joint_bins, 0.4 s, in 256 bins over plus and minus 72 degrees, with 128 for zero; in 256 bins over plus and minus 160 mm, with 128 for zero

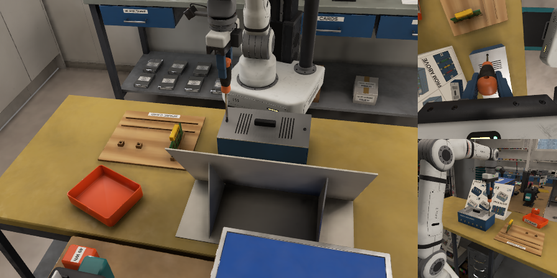R joints -13 9 85 0 85 97, 519 111 1147, 1 1 -100, -99 -11 -1, 31. Torso joints 399. Camera 1295 542 1712, -62 -40 -67, -49 87 -7

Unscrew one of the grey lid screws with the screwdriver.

129 127 129 128 128 36 1 128
